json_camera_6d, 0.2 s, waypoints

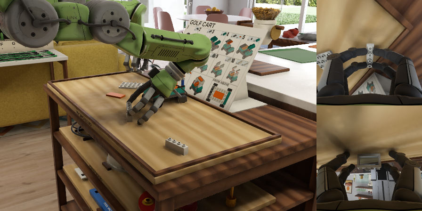R -67 13 1034, -71 69 15, 12 33 -94, 92, tips 19 -53 147, 18 54 147, -18 47 147, -18 -47 148. L -93 -143 1475, -1 94 33, 45 -29 84, 10, tips 18 14 131, 18 -12 130, -18 -12 131, -18 14 131. Base. Camera 404, 1 -94 -34
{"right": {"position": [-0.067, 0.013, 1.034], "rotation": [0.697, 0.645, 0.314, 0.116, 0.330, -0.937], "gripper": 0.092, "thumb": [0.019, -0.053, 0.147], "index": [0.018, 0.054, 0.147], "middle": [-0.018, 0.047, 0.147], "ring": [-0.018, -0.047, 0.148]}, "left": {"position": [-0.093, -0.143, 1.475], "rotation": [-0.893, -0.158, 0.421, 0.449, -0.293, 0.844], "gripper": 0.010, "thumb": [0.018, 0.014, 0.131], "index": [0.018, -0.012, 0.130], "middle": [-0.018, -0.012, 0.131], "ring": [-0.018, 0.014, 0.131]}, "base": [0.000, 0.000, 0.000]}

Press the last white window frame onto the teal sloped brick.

{"right": {"position": [-0.075, 0.012, 1.033], "rotation": [0.782, 0.549, 0.294, 0.116, 0.335, -0.935], "gripper": 0.091, "thumb": [0.019, -0.052, 0.147], "index": [0.018, 0.055, 0.147], "middle": [-0.018, 0.052, 0.147], "ring": [-0.018, -0.052, 0.147]}, "left": {"position": [-0.093, -0.143, 1.474], "rotation": [-0.893, -0.157, 0.421, 0.449, -0.295, 0.844], "gripper": 0.000, "thumb": [0.018, 0.004, 0.125], "index": [0.018, 0.002, 0.121], "middle": [-0.018, 0.003, 0.122], "ring": [-0.018, -0.001, 0.122]}, "base": [0.000, 0.000, 0.000]}
